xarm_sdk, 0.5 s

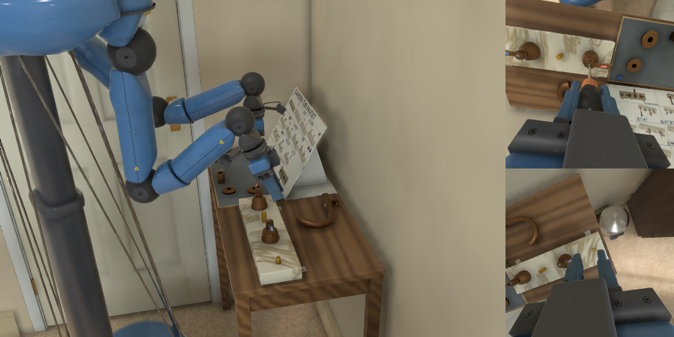R 330 -426 272, 29 -24 -93, -64 -77 0, 26. L 473 -149 243, -1 -1 -100, 52 86 -1, 33. Base. Camera -456 -1406 1009, 52 72 -47, 79 -61 -6
right.set_servo_cartesian([329.6, -425.8, 271.9, 180.0, -22.3, -39.8])
right.set_gripper_position(234)
left.set_servo_cartesian([473.1, -149.4, 243.0, -179.4, -0.2, 148.8])
left.set_gripper_position(296)
base.move(0.0, 0.0, 0.0)

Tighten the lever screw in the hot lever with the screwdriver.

right.set_servo_cartesian([330.5, -426.1, 271.5, 180.0, -22.2, -39.8])
left.set_servo_cartesian([473.5, -149.4, 247.0, -179.8, -0.4, 193.3])
left.set_gripper_position(2)
